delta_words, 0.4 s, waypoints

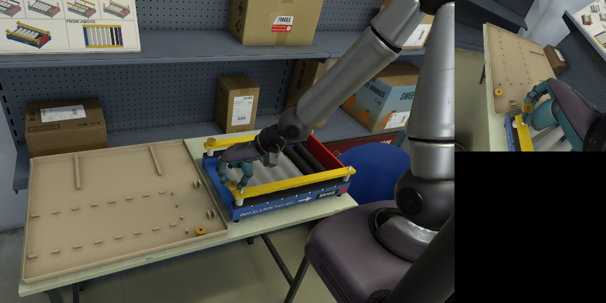R 85 563 626, 1 100 0, -95 1 31, 20, tips 15 28 124, 24 62 126, 6 63 125, -10 43 56, -22 42 51. Base. Camera 710, 8 59 80, 99 -13 0

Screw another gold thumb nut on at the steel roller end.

R right 24 up 10 away 6 ccw 20 close 15t501514496i499492498m500493498r500500500l500500500 B500500500
